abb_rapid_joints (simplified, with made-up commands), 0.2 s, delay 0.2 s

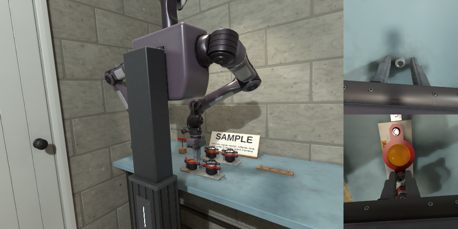R joints 70 0 -120 101 -64 -25 100, 239 35 73, 0 0 -100, 100 0 0, 16. L joints 62 87 -128 98 -24 -9 6, 209 479 14, 0 0 -100, -100 0 0, 36. Torso joints 884. Base. Camera -600 -560 439, 74 67 -11, 66 -75 -7
T_ROB_R: MoveAbsJ [69.5,0.1,-119.8,100.5,-64.0,-25.4,99.8], v10, fine, tool0;
T_ROB_R: g_MoveTo 15.8;
T_ROB_L: MoveAbsJ [61.9,86.7,-128.3,98.2,-23.6,-9.0,6.5], v10, fine, tool0;
T_ROB_L: g_MoveTo 35.5;
Set_torso [884.5];
Set_base [0.0,0.0,0.0];

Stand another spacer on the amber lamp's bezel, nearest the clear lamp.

T_ROB_R: MoveAbsJ [69.5,0.1,-119.8,100.4,-64.0,-25.3,99.7], v10, fine, tool0;
T_ROB_R: g_MoveTo 26.8;
T_ROB_L: MoveAbsJ [61.9,86.7,-128.2,98.2,-23.8,-8.9,6.5], v10, fine, tool0;
T_ROB_L: g_MoveTo 12.5;
Set_base [-0.1,-0.1,0.0];
